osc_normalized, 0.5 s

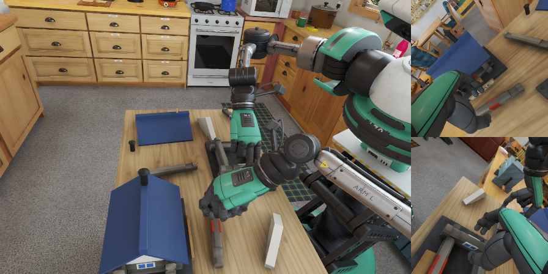R 444 -120 830, -2 3 -100, 31 95 3, 42, tips 15 17 124, 24 74 126, 6 74 126, -10 41 60, -22 40 54. L 578 7 831, -1 0 -100, -93 37 1, 43, tips 15 -18 124, 24 -76 126, 6 -76 126, -10 -40 66, -21 -39 60. Base. Camera 798 275 1280, -39 -70 -60, -90 42 10

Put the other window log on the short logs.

[-0.193, -0.485, 0.118, 0.043, 0.107, -0.495, 0.09, 0.000, 0.011, 0.000, 0.000, -0.008, 0.000, 0.000, 0.000, 0.000, 0.001, 0.001, 0.006, -0.003, 0.001, 0.005, 0.058, -0.036, -0.195, 0.000, 0.000, 0.000, 0.09, 0.000, 0.000, 0.000, 0.000, 0.000, 0.000, 0.000, 0.000, 0.000, 0.000, 0.000, 0.000, 0.000, 0.000, 0.000, 0.000, 0.000, 0.000]
